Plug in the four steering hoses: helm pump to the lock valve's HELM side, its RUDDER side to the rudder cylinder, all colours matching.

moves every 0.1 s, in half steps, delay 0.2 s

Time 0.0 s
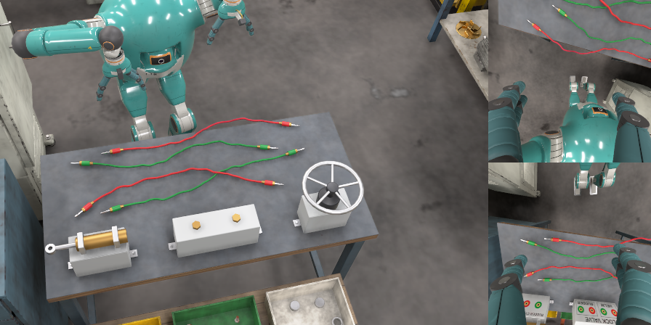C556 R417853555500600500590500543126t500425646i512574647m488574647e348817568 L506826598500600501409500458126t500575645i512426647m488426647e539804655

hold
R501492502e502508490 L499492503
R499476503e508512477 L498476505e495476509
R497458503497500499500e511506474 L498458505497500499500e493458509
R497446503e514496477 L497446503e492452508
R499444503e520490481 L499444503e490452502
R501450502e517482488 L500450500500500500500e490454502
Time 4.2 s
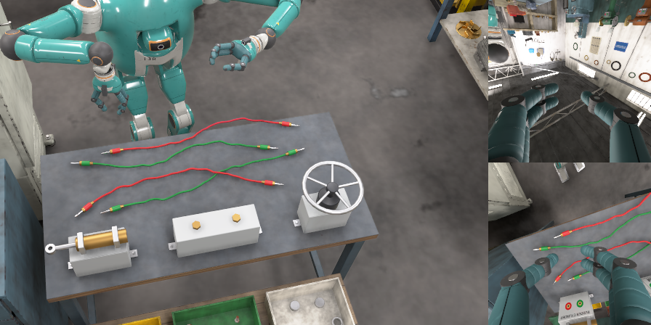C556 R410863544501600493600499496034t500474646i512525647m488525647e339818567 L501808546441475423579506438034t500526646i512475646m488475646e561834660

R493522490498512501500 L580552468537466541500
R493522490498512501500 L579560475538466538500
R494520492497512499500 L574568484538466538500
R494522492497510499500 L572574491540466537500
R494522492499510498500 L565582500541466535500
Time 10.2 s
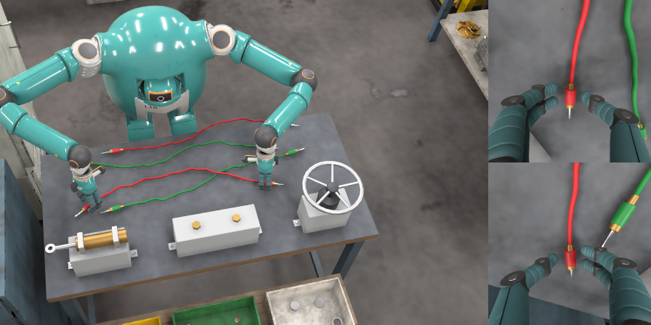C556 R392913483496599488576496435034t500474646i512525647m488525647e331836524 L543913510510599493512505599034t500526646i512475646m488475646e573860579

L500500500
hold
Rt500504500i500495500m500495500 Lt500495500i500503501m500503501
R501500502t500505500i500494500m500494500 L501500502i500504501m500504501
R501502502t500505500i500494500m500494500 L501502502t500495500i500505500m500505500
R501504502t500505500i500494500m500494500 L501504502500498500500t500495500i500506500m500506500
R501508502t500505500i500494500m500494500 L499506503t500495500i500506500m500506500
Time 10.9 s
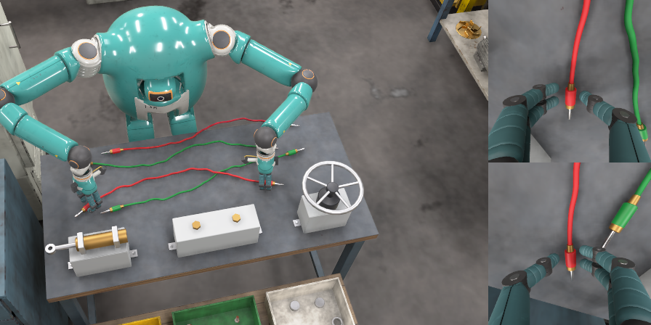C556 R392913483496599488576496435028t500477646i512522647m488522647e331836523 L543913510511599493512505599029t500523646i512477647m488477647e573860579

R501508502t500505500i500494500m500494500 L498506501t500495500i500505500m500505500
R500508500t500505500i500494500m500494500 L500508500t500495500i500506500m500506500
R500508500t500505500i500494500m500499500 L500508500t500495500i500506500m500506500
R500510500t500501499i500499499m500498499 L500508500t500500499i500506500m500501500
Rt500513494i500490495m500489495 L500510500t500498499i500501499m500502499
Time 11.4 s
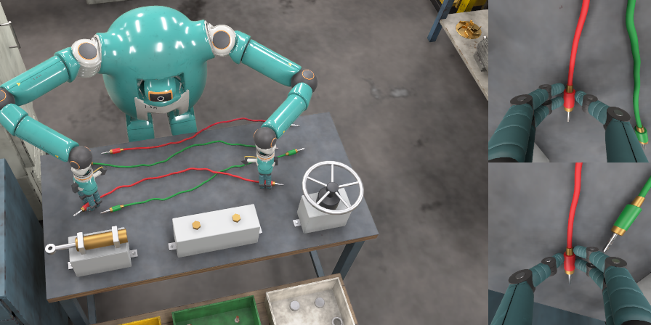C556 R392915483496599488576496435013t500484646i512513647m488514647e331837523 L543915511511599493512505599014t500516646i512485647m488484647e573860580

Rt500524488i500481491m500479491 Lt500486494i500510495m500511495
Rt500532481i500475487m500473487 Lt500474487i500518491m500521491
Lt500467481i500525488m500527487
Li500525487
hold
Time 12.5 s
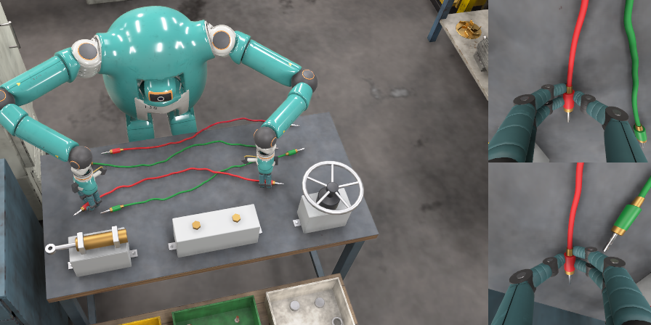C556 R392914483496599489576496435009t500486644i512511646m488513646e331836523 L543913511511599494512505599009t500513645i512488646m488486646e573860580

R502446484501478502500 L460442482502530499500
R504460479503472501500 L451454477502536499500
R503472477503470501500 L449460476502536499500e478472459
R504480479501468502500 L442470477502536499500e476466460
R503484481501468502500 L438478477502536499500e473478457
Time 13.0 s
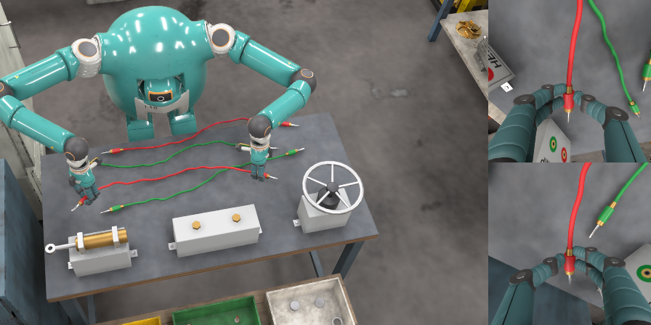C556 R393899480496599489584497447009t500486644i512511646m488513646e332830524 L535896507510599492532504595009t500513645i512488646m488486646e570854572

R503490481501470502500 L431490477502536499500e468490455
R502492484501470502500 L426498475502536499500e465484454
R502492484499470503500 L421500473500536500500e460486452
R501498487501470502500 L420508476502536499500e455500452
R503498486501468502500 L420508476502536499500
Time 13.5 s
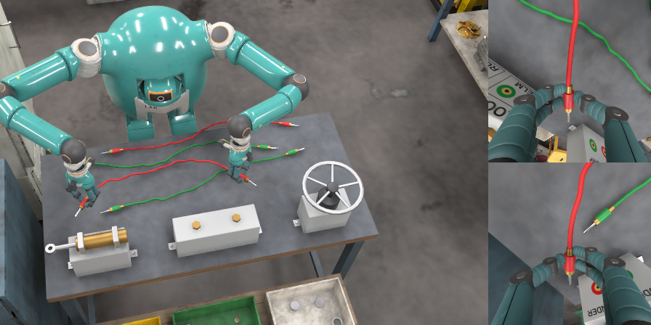C556 R394895475498599489596499473009t500486644i512511646m488513646e333830523 L518891501508599491562503579009t500513645i512488646m488486646e562847560

R503498486501468502500 L417508475500536500500
R501504487501470502500 L418512476502536499500
R501506487500470500500 L423510477502536499500
R501512487500472500500 L433516476502534499500
R503520486501476502500 L447524479500532500500
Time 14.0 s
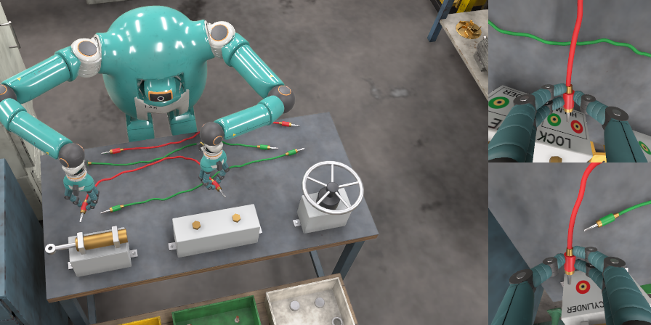C556 R394895471500599489600501502009t500486644i512511646m488513646e335831522 L496893494505599490584501554009t500513645i512488646m488486646e548848547

R503526488501480502500 L466532482500528500500
R502528490501482502500 L485534485500524500500
R501522493500488500500 L496528491500518500500
R500516496500494500500 L499520494500512500500
R501510497500496500500 L501512497500506500500
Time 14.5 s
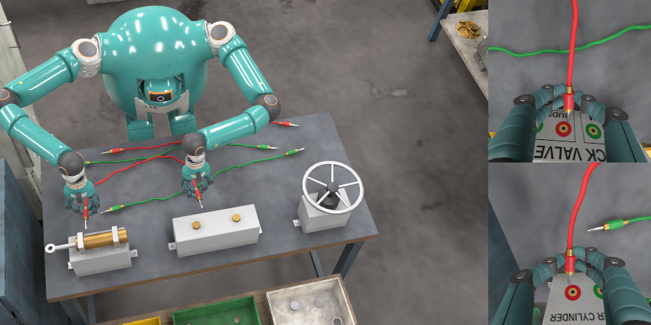C556 R395900468501599490597501524009t500486644i512511646m488513646e336834520 L483900488503599490596500528009t500513645i512488646m488486646e539852541

L499508498
R500502500
hold
hold
hold
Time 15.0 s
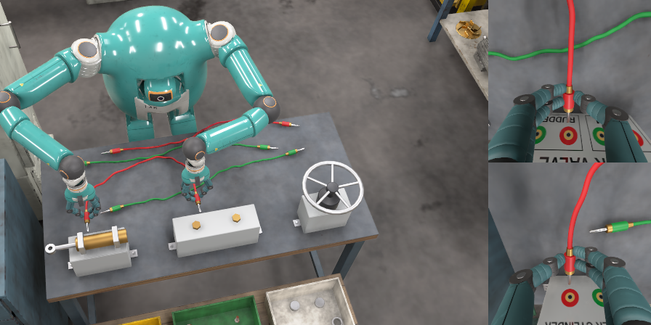C556 R395903467502599490596501528009t500486644i512511646m488513646e337835519 L483903487503599489598500522009t500513645i512488646m488486646e538853541

R503500486498498501500 L506498489500502500500
R506500473 L509498476
R508498468497498499500 L511498469500502500500
R506498469 L511498469500502500500
R506498473 L507498475498502501500
R505498481498500501500 L505498481
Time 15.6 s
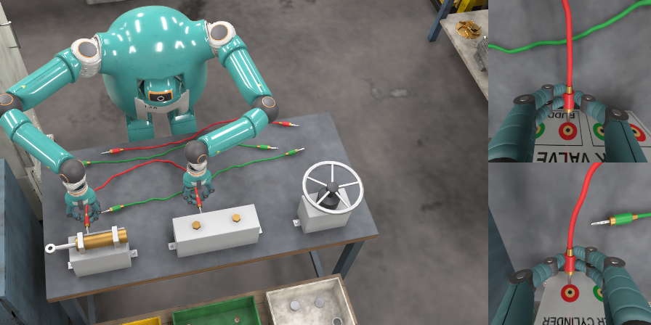C556 R396903462502599489596501529009t500486644i512511646m488513646e339836517 L485903483502599490598500521009t500513645i512488646m488486646e537853541

R504498485 L504498485
R503500488 L503498486
R502500490 L502500488
R501500493
L501500497
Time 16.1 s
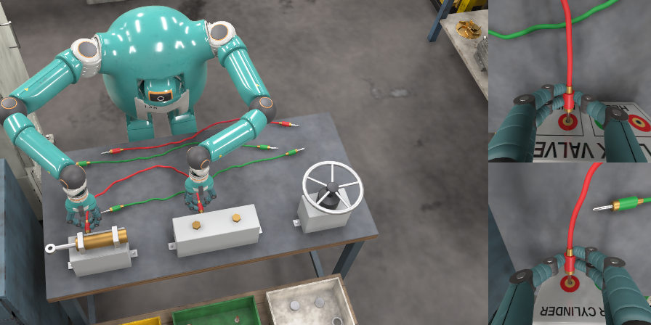C556 R397903457502599488596502529009t500486644i512511646m488513646e342837515 L486903478502599489598500520009t500513645i512488646m488486646e535852539

hold
L500500500
hold
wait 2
R501500491e506494498 L501500493
R504500483 L504500483
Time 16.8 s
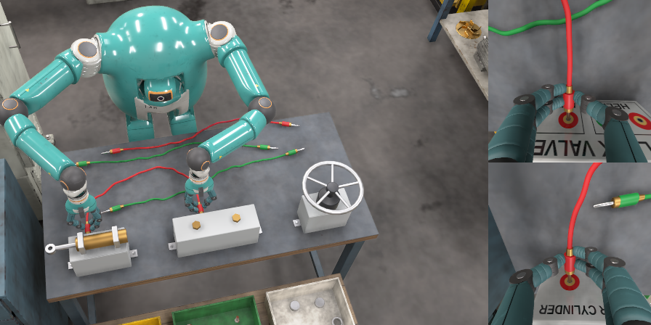C556 R397903456502599487596502529009t500486644i512511646m488513646e343837514 L486903477502599489598500520009t500513645i512488646m488486646e534852539

R504500479 L504500479
R504498474 L507500475
R507500471 L506500473
R507500471 L508500473499500498500
R507498466 L509500466
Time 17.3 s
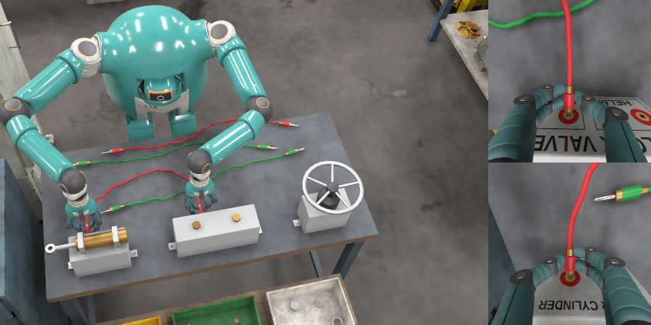C556 R398903453502599488596502529009t500486644i512511646m488513647e346837513 L487903474502599489598500520009t500513645i512488646m488486646e532852538

R508500462 L510502463
R507500466 L507502471
hold
R502498488 L504500489
R500500496 L501500497
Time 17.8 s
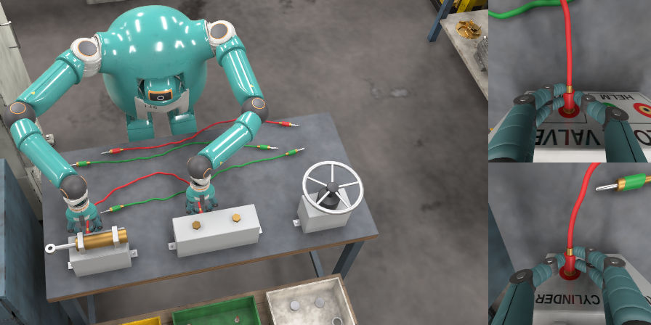C556 R399903450501599489596502529009t500486644i512511646m488514647e349838511 L488903471502599490598500520009t500513645i512488646m488486646e529851537

R500500500 L501500502
R498498505 L500500504
L500500504
L500500504
hold
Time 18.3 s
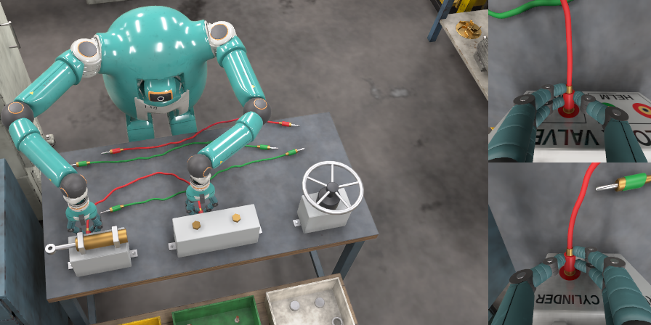C556 R399903450502599487596502529009t500486644i512511646m488513647e347838512 L488903471503599489598500520009t500513645i512488646m488486647e531852537

hold
Rt500526486i500480490m500478489 Lt500474485i500521490m500523490
Rt500508495i500497497m500495496 Lt500492495i500504497m500506496
Rt500485501i500517501m500515500 Lt500515500i500483500m500486499
R500500504t500477501i500522500m500522500 Lt500524501i500478501m500479500
Rt500475502i500524501m500522501 Lt500526501i500477500m500477500
Rt500487501i500513500m500512500 Lt500514500i500487500m500487500
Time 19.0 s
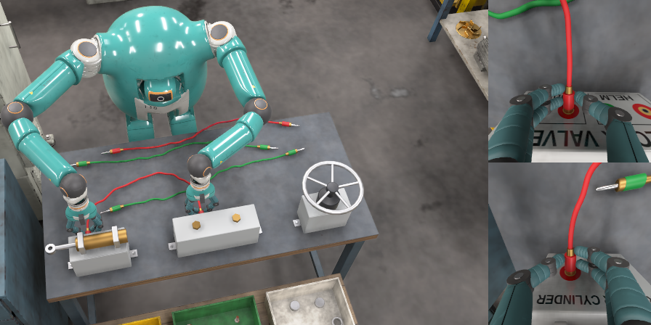C556 R399903450502599487596502529022t500480644i512519646m488520646e347838512 L488903471503599489598500520022t500519644i512481646m488480646e531852537

Rt500496500i500505500m500504500 Lt500504500i500495500m500496500
hold
L500500500
Lt500499500
R499494503 L498492505
R498482510 L497478512e510482502
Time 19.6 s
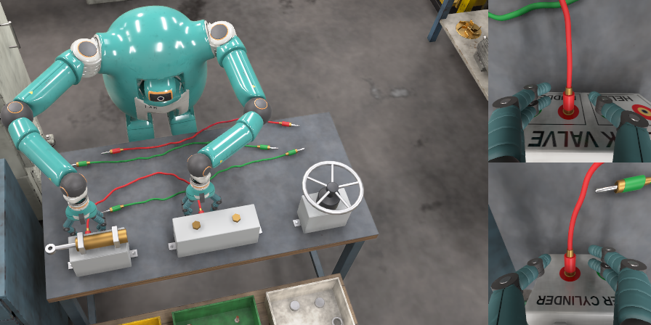C556 R399903451502599487596502529056t500463646i512536647m488536647e347838512 L488903472503599489598500520057t500538645i512464647m488464646e531852538

R496466521500502500500 L501462523500494500500
R496454532500508500500 L509454537500486500500
R499454538499516498500 L522456545498476501500
R503464538501524497500 L531466548499468503500
R507476536502530499500e489478511 L539478546501464502500
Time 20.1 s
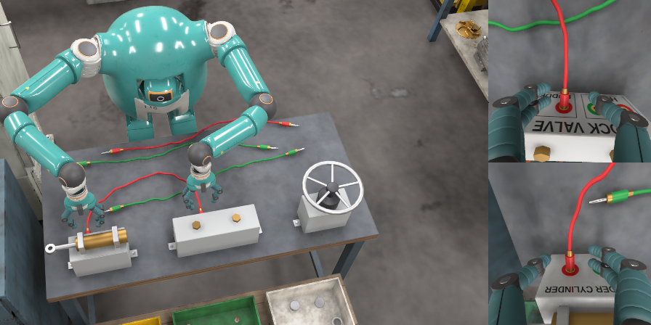C556 R398895456501599487597502525056t500463645i512536647m488536647e344835514 L489894478504599489596500527056t500537645i512464647m488464646e535848539

R510484533500532500500 L546486546500464500500
R512492528499532498500 L551494548500462500500
R514498522499532498500 L555500548500462500500
R517506519501532497500 L560508548501464502500
R518510516501532497500 L562510548501464502500
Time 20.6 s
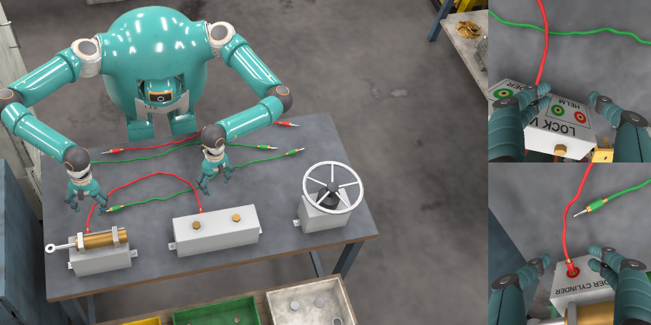C556 R400890465499599487600500497056t500463645i512536647m488536647e341830517 L501890491507599489582501558056t500537645i512464647m488464646e548847547

R518510516500532500500 L562510548498464501500e551496552
R515508515500532500500 L560508548498464501500
R517508514499530498500 L560508548500464500500
R516512517499530498500 L562512548500462500500
R518510516499532498500 L562510548500462500500
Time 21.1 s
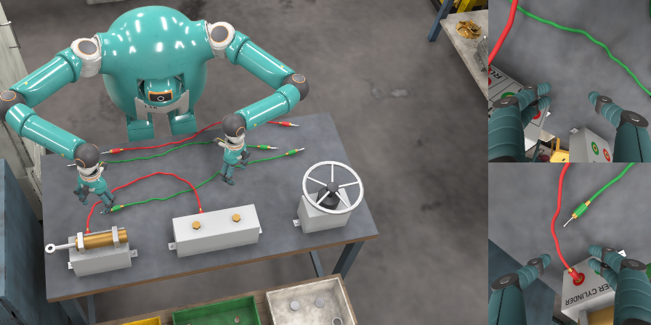C556 R404892469496599487594499467056t500463645i512536647m488536647e343830516 L517892504509599491557503582056t500537645i512464647m488464646e563847561

R518510516499532498500 L562508548501464502500
R517510514501532497500 L562508548501464502500
R515510515501532497500 L562508548498464501500
R515510515499532498500 L562510548498464501500
R516510517500532500500 L562510548500462500500
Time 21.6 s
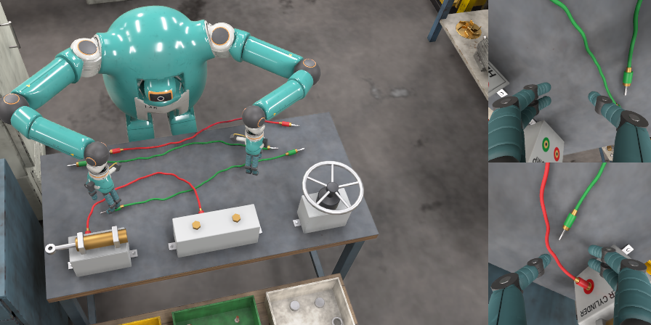C556 R409895473494599488581498441056t500463645i512536647m488536647e346831514 L534895517511599494526503597056t500537645i512464647m488464646e573846577

R518510516500532500500e516498491 L563510549500462500500
R517514514499532498500e515496494 L562510548500464500500
R517516514499530498500e512504493 L563512549500464500500
R515520515499528498500e512508493 L563518549498464501500
R513526514500526500500 L556526545498466501500
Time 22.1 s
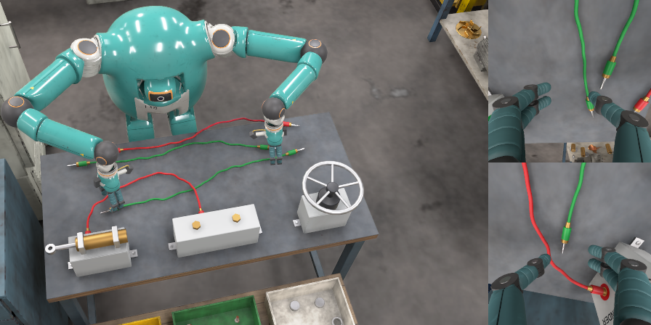C556 R413898478492599490559497420056t500463645i512536647m488536647e349832512 L551897530512599497491504600056t500537645i512464647m488464646e579840596

R513518510499520498500 L551520537498472501500
R508518508502514499500 L539522531500478500500
R504512505500510500500 L527514521500484500500
R503506503500506500500 L515508511500492500500
R503504501 L509504507500496500500
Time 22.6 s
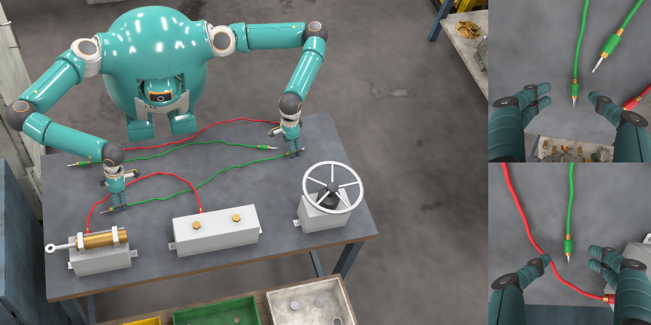C556 R416903481491599492543496410056t500463645i512536647m488536647e352834510 L564903541512599499465505594056t500537645i512464647m488464646e580833611

R500502500500502500500 L503502503
R500502500
L500502500
hold
hold
